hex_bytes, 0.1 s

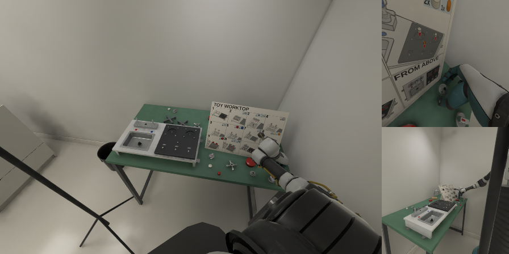R 467 750 463, 0 100 0, 99 0 13, 42, tips 15 19 124, 24 75 125, 7 76 125, -10 40 65, -21 39 59. Base. Head -30 44. Camera 1568, 0 70 72, 100 0 0

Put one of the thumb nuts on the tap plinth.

8008008008008008009358027D080A7FE82480A80081B81880D800809800800800800800800800800
